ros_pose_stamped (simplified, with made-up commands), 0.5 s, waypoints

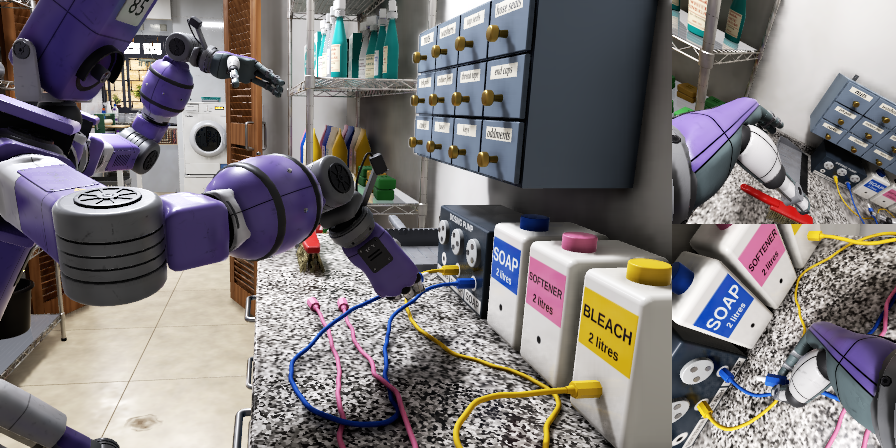R 612 -305 79, 61 58 -54, 25 -79 -56, 6, tips 15 30 124, 16 57 125, 6 45 63, -10 43 55. L 499 277 388, 27 -81 -51, -95 -30 -2, 96, tips 15 12 123, 21 -106 124, 4 -106 125, -13 -107 122. Base. Camera 237 -1006 338, 33 92 -21, 94 -33 2
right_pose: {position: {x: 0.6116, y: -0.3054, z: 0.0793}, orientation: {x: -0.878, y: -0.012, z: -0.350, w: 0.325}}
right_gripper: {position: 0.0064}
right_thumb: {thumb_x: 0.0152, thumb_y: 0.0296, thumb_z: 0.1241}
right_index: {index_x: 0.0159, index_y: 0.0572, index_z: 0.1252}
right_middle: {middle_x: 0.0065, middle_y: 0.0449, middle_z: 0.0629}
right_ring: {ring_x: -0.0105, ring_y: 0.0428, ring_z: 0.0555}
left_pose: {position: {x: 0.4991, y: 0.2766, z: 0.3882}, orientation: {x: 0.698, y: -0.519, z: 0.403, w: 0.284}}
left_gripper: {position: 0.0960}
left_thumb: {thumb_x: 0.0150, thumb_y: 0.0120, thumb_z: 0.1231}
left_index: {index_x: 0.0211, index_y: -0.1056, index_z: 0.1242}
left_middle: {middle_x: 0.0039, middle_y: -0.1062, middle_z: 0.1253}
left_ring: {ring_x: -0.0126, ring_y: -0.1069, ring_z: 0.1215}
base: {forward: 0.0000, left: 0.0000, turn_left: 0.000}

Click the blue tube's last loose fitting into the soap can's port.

right_pose: {position: {x: 0.6544, y: -0.3571, z: 0.0716}, orientation: {x: -0.863, y: 0.163, z: -0.352, w: 0.323}}
right_gripper: {position: 0.0000}
right_thumb: {thumb_x: 0.0163, thumb_y: 0.0423, thumb_z: 0.1207}
right_index: {index_x: 0.0176, index_y: 0.0451, index_z: 0.1207}
right_middle: {middle_x: 0.0064, middle_y: 0.0450, middle_z: 0.0629}
right_ring: {ring_x: -0.0104, ring_y: 0.0419, ring_z: 0.0560}
left_pose: {position: {x: 0.4991, y: 0.2765, z: 0.3882}, orientation: {x: 0.698, y: -0.520, z: 0.403, w: 0.283}}
base: {forward: 0.0002, left: -0.0001, turn_left: 0.000}
